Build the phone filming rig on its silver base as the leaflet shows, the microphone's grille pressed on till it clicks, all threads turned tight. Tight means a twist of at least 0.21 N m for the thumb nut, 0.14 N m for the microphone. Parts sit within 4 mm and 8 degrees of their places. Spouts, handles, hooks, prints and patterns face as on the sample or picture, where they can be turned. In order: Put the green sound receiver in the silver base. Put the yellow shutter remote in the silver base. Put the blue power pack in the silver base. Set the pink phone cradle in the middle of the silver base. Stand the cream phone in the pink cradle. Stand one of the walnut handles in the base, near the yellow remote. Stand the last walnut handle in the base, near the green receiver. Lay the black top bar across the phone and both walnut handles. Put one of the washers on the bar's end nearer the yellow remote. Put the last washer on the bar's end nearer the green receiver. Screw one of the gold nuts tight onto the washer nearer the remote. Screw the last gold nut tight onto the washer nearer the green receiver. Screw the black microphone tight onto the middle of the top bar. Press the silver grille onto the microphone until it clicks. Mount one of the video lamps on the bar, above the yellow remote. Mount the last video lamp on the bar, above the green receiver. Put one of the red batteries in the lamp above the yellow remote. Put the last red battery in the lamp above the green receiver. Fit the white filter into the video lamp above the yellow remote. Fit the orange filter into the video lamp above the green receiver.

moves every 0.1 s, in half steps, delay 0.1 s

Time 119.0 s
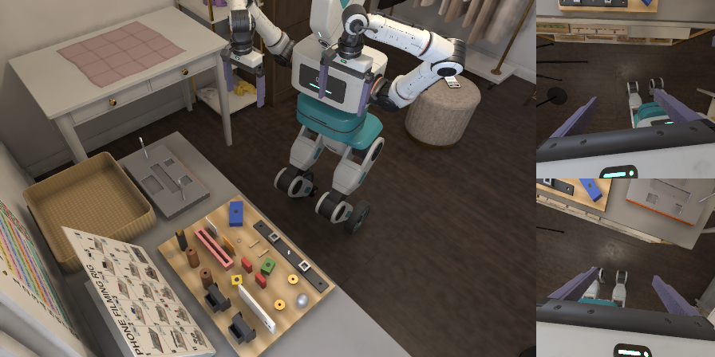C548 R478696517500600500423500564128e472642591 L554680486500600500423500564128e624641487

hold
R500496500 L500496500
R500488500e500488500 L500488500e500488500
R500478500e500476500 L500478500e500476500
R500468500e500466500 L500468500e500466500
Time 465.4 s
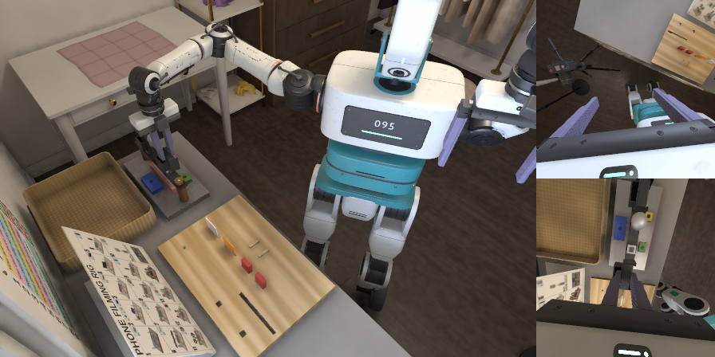C548 R417705461500600499576500565021e463643522 L600633372500600500405500531128e665593399

R480534537e510508513
R491538517e504510507
R497532506
R500518500
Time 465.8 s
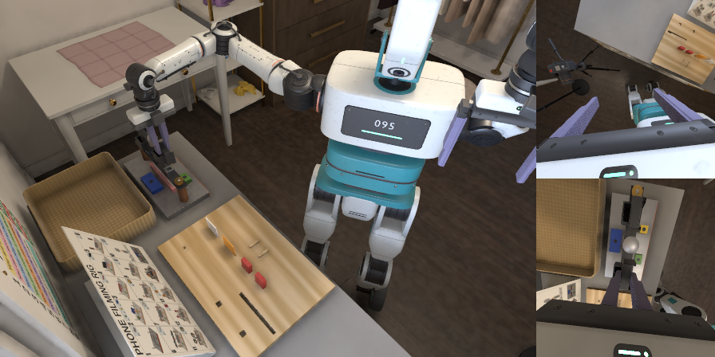C548 R414712468500600500576500565021e464644523 L599633372500600500405500531128e665592399

hold
hold
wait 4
R500502500
R501504501499502501500
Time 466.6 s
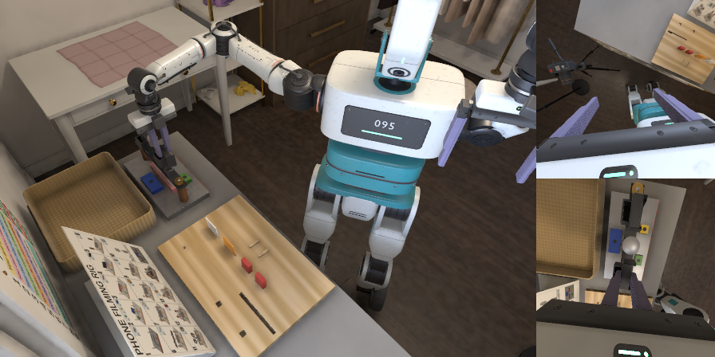C548 R414713468500600500576500565021e464644523 L600633372500600500405500531128e665592399

R500506503
R500508503
R500510500
R500510500
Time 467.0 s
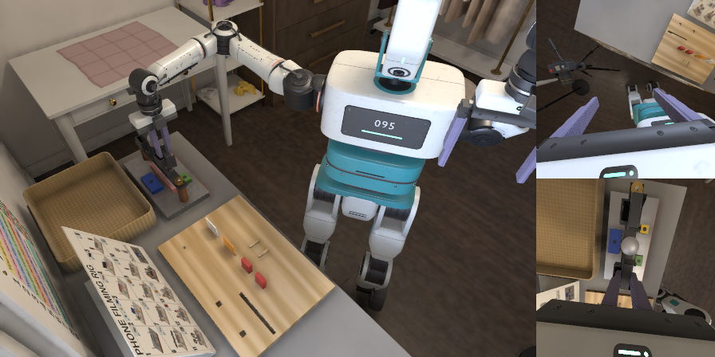C548 R414715468500600499577501564021e465644524 L600633372500600500405500531128e665592399

R500508500
R500508500
R501510499
R501508499
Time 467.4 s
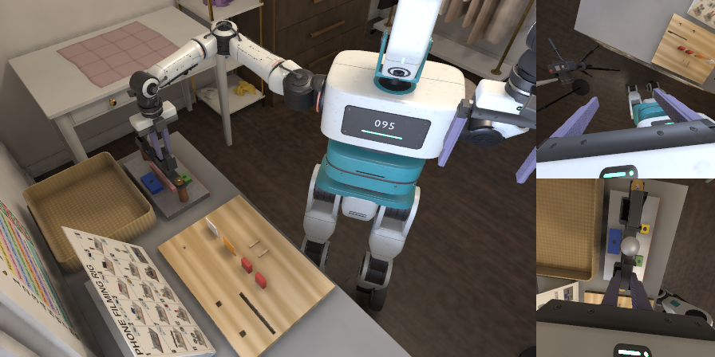C548 R414716468499600499577501564021e465644524 L600633372500600500405500531128e665592399

R501508499
R500508500
R500506500
hold
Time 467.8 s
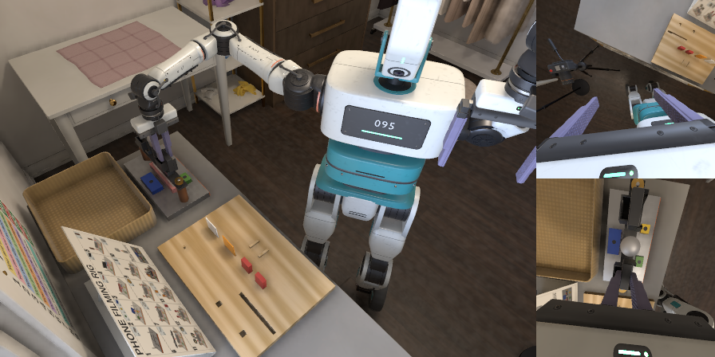C548 R414719468499600499577501564021e465644524 L600633372500600500405500531128e665592399

hold
R501500499500500500510
R501500499500500500507
hold
hold
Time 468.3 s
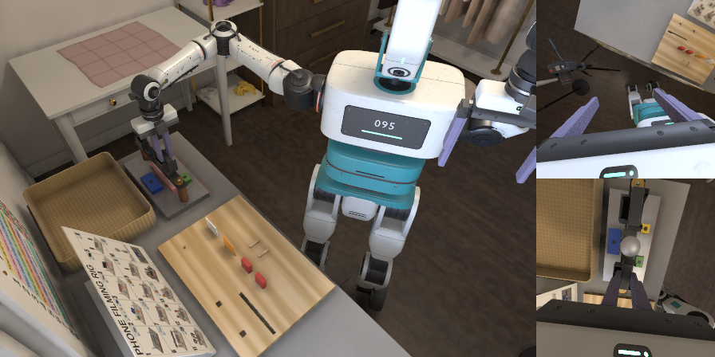C548 R414719468499600500577501564021e465644524 L600633372500600500405500531128e665592399

R500498500
R499484501
R501468499
R510450490
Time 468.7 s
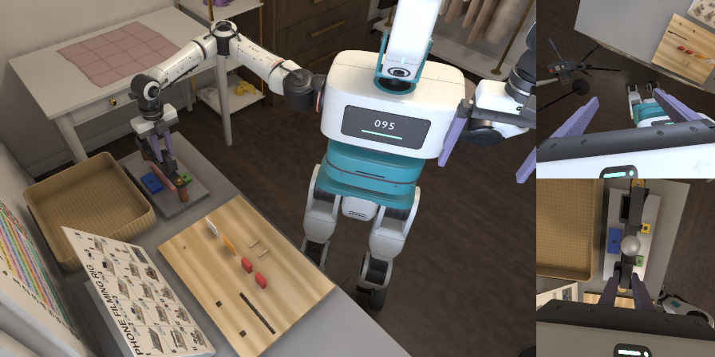C548 R414716468499600499577501564028e465644524 L600633372500600500405500531128e665592399

R520444478
R540468452
R559498429e482508481
R567516420e476514476
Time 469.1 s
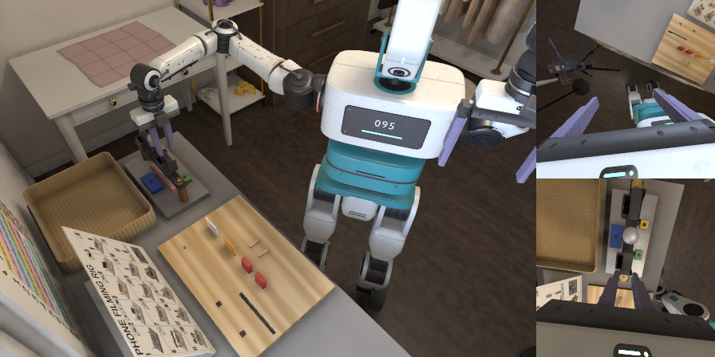C548 R419708462499600499577501564028e464643523 L600633372500600500405500531128e665592399

R569522419500498500500
R569526419
R569526419
R567524420
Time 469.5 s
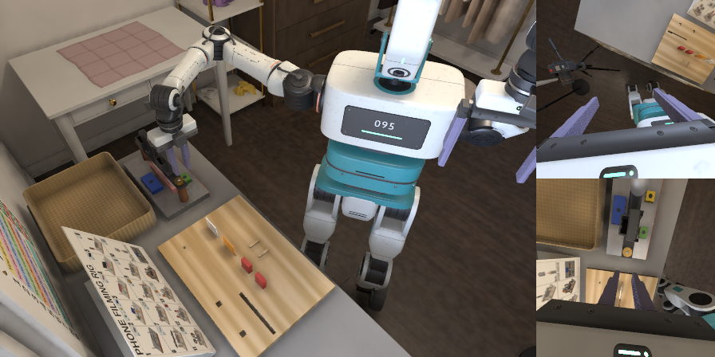C548 R436713442499600500576501565028e456646513 L600633372500600500405500531128e665593399

R567524420
R567524420
R567524420
R569524419
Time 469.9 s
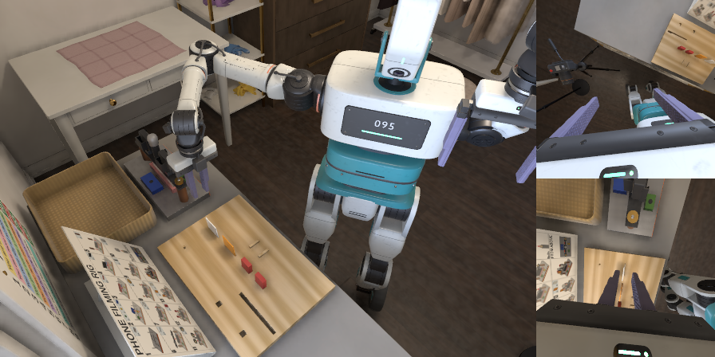C548 R451718425499600500576501565028e448652498 L600633372500600500405500531128e665593399

R567526420499500499500
R567526420
R567524420
R567522420e497536397
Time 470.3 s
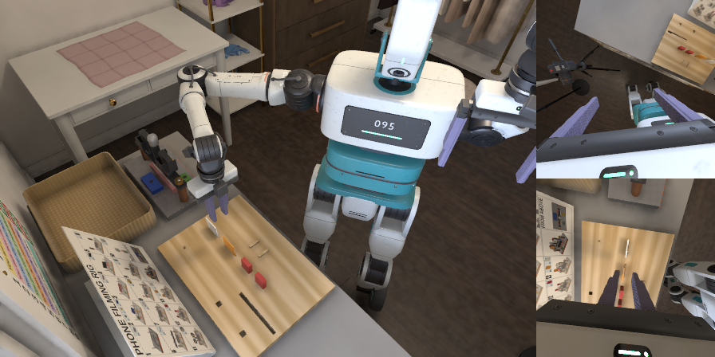C548 R466724407499600500576500565028e443662476 L600633372500600500405500531128e665593399

R569524419e506530394
R566524419
R566526422499498499500
R563530427
